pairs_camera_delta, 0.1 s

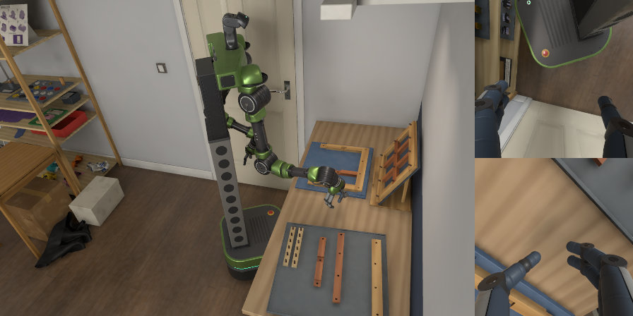R 502 230 1823, 11 78 62, -87 38 -32, 37, tips 0 -28 145, 12 26 146, -12 27 147. L 120 38 2454, 20 79 58, -95 1 32, 126, tips 0 75 145, 12 -74 147, -12 -74 147. Base. Camera 2205, -13 -79 -60

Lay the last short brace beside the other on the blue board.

R: position x=-31 y=+51 z=-57 rotation rx=+0.9 ry=+8.4 rz=+6.2 grip=-1 thumb thumb_x=+0 thumb_y=+0 thumb_z=+0 index index_x=+0 index_y=+0 index_z=+0 middle middle_x=+0 middle_y=+0 middle_z=+0 | L: position x=+0 y=+0 z=+0 | base forward=+0 left=+0 turn_left=+0.0
